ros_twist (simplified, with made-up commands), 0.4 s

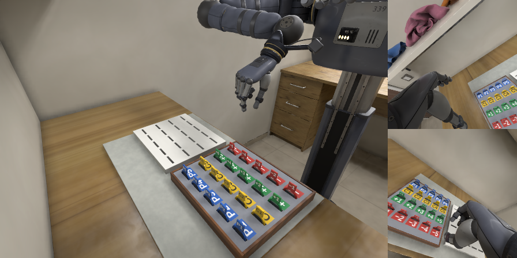R 460 -108 1065, 7 -1 -100, 98 -18 7, 16, tips 15 25 125, 15 69 126, 6 43 74, -10 40 66, -22 39 59. L 580 81 1329, 0 0 -100, -100 0 0, 96, tips 15 12 123, 21 -106 124, 4 -106 125, -13 -107 122, -28 -104 102. Base. Camera 917 211 1325, -52 -67 -53, -78 63 -3

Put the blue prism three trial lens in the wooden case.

right_twist: {linear: {x: -0.026, y: -0.007, z: 0.006}, angular: {x: 0.00, y: 0.00, z: 0.00}}
right_gripper: {position: 0.016}
right_thumb: {thumb_x: 0.000, thumb_y: 0.000, thumb_z: 0.000}
right_index: {index_x: 0.000, index_y: 0.000, index_z: 0.000}
right_middle: {middle_x: 0.000, middle_y: 0.000, middle_z: 0.000}
right_ring: {ring_x: 0.000, ring_y: 0.000, ring_z: 0.000}
right_little: {little_x: 0.000, little_y: 0.000, little_z: 0.000}
left_twist: {linear: {x: 0.000, y: 0.000, z: 0.000}, angular: {x: 0.00, y: 0.00, z: 0.00}}
left_gripper: {position: 0.096}
left_thumb: {thumb_x: 0.000, thumb_y: 0.000, thumb_z: 0.000}
left_index: {index_x: 0.000, index_y: 0.000, index_z: 0.000}
left_middle: {middle_x: 0.000, middle_y: 0.000, middle_z: 0.000}
left_ring: {ring_x: 0.000, ring_y: 0.000, ring_z: 0.000}
left_little: {little_x: 0.000, little_y: 0.000, little_z: 0.000}
cmd_vel: {linear: {x: 0.000, y: 0.000}, angular: {z: 0.000}}
